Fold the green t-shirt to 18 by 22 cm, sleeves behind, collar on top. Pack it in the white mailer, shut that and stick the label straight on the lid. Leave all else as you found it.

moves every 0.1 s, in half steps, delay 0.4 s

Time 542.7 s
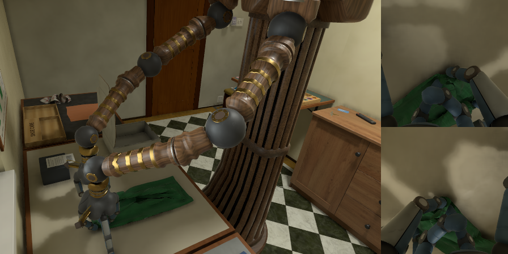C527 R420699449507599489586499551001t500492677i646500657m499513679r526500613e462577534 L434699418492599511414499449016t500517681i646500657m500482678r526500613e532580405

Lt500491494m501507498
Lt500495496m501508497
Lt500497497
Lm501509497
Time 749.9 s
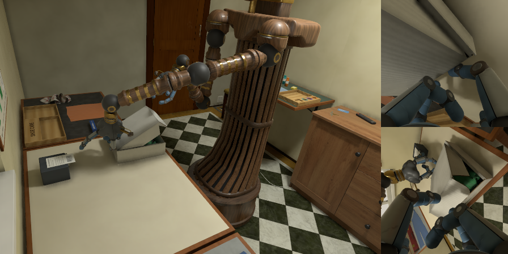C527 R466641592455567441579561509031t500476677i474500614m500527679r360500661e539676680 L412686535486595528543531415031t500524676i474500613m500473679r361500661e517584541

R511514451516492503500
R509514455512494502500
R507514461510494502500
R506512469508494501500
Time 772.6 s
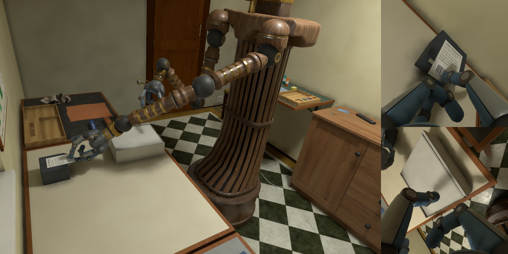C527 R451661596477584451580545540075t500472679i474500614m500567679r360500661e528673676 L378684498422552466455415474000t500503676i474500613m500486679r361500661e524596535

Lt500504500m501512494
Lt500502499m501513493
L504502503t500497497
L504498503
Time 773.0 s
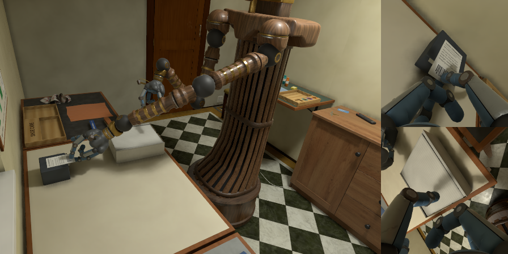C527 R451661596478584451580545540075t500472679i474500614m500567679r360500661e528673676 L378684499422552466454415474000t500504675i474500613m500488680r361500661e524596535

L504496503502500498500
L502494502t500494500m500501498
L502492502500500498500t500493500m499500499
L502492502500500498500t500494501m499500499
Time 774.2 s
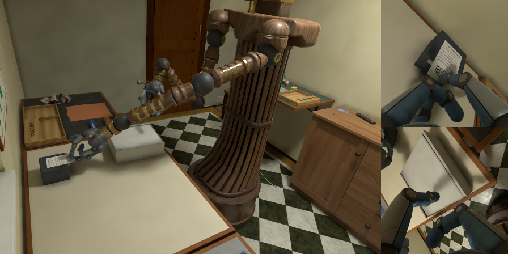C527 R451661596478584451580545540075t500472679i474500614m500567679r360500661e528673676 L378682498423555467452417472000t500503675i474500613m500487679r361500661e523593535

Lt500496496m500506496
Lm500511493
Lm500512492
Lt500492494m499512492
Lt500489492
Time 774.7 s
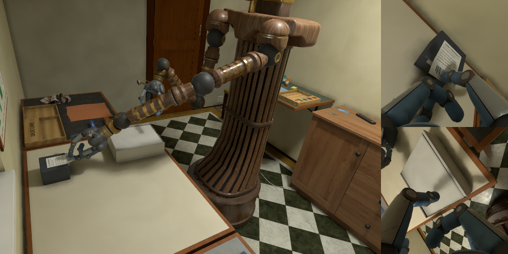C527 R451661596478584451580545540075t500472679i474500614m500567679r360500661e529673676 L378682498424555467452417472000t500506676i474500613m500490678r361500661e524593535

Lt500486490m498512493
hold
hold
hold
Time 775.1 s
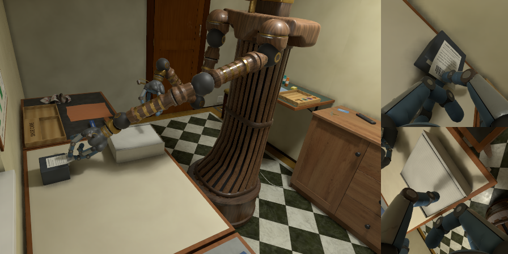C527 R451661596478584451580545540075t500472679i474500614m500567679r360500661e529673676 L378682498424555467452417472000t500505675i474500613m500490678r361500661e523593535

L506494503
L504492503500500498500
L504490503
L504486503
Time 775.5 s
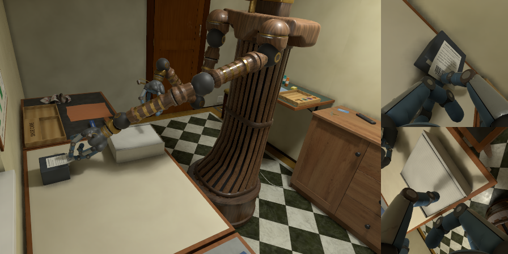C527 R451661596478584451580545540075t500472679i474500614m500567679r360500661e529673676 L378682498423555467452417472000t500503673i474500613m500489678r361500661e523593535

L502486502t500501502m500508496
L502486500m500511494
L502486500502498500500t500500502
L502486500t500498500m499513493e497504506
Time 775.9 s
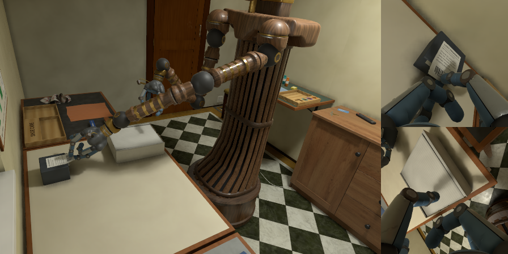C527 R451661596478584451580545540075t500472679i474500614m500567679r360500661e529673676 L378681498424556467451417472000t500502673i474500613m500489679r361500661e523592535

L502486500500500498500t500494496m499512493e497506506
L502486500e497506507
L502484500e495502507
L504488501
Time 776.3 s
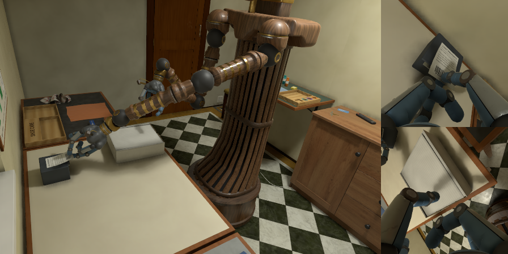C527 R451661596478584451580545540075t500472679i474500614m500567679r360500661e529673676 L377678498424556467451418471000t500505676i474500613m500489679r361500661e523590535

L502486500
L502486500
L504490503
L504492503
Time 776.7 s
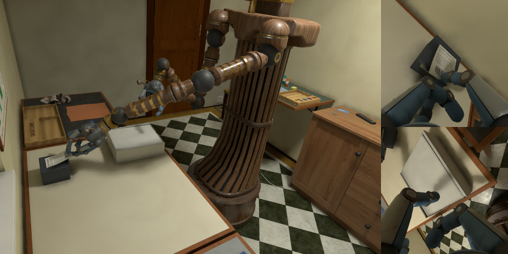C527 R451661596478584451580545540075t500472679i474500614m500567679r360500661e528673676 L376676498425557468451418471000t500505675i474500613m500490679r361500661e523589534

hold
hold
hold
L506496503
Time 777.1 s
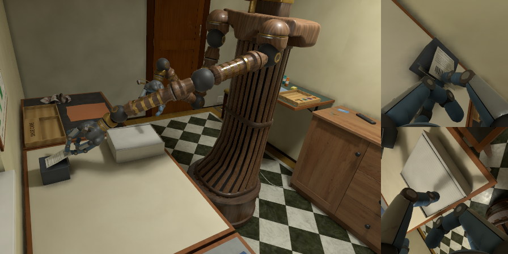C527 R451661596478584451580545540075t500472679i474500614m500567679r360500661e528673676 L376674497425557468451418471000t500505675i474500613m500490679r361500661e523588534

L504492503
L504486501
L504486501
L504486501
L504486503
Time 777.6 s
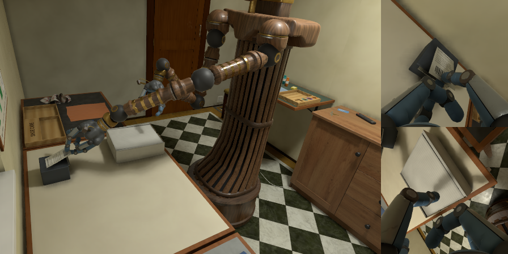C527 R451661596478584451580545540075t500472679i474500614m500567679r360500661e528673676 L376673497425557468451418471000t500505675i474500613m500490679r361500661e523588534

L504486503
L503488505
L503486505
L506486503
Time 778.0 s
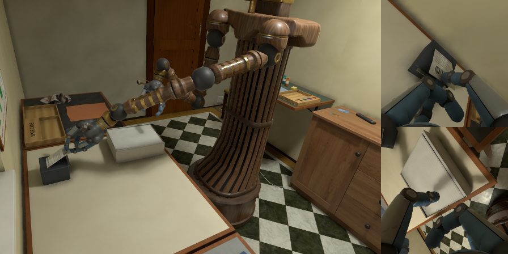C527 R451661596478584451580545540075t500472679i474500614m500567679r360500661e528673676 L375671497425557467451418471000t500505675i474500613m500490679r361500661e523586534

L506486503
L506486503
L505486505
L505486505
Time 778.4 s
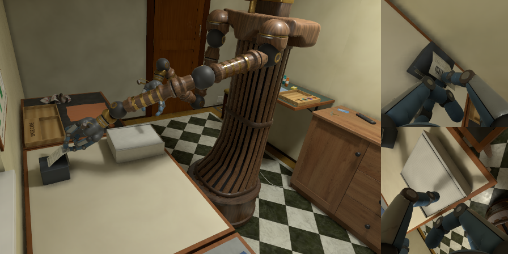C527 R451661596478584451580545540075t500472679i474500614m500567679r360500661e528673676 L375668497425557467451418471000t500505675i474500613m500490679r361500661e523584533

L507488505502500498500
L509488506
L511488508
L511488508500502500500
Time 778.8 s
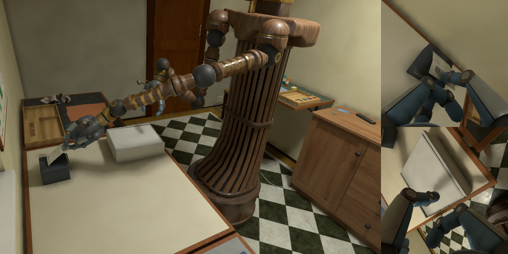C527 R451661596478584451580545540075t500472679i474500614m500567679r360500661e528673676 L375666497425557468451418471000t500505675i474500613m500490679r361500661e524582531

L509488506
L509490508
L510492510
L512492510
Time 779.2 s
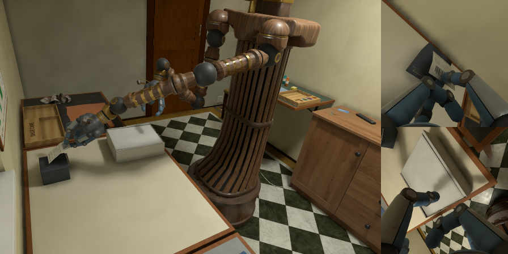C527 R451661596478584451580545540075t500472679i474500614m500567679r360500661e528673676 L376664498425558468450419470000t500505675i474500613m500490679r361500661e525580529

L511492506e498492502
L511492508
L510490510
L510492510502500498500
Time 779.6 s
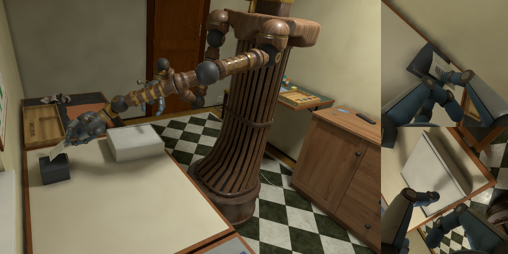C527 R451661596478584451580545540075t500472679i474500614m500567679r360500661e528673676 L377662499425558469450419470000t500505675i474500613m500490679r361500661e527578527

L511492508
L513494509
L513494509
L509494508500502500500
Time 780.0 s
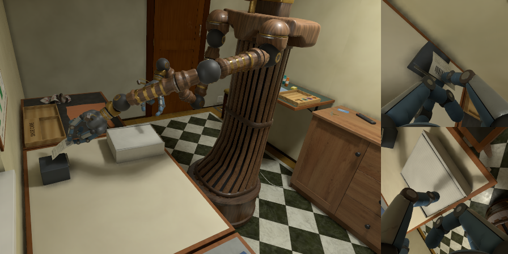C527 R451661596478584451580545540075t500472679i474500614m500567679r360500661e528673676 L379661500425558469450419470000t500505675i474500613m500490679r361500661e528575525

L505496505
hold
hold
hold
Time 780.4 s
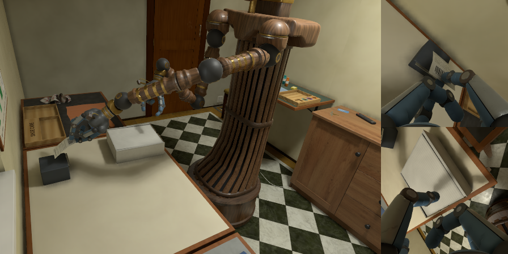C527 R451661596478584451580545540075t500472679i474500614m500567679r360500661e528673676 L381660502425559469449419469000t500505675i474500613m500490679r361500661e530574523

hold
Rt500508501m500490500
Rm500495502
Rt500508500m500495502
Rt500508500m500495502
Rt500508500m500494502
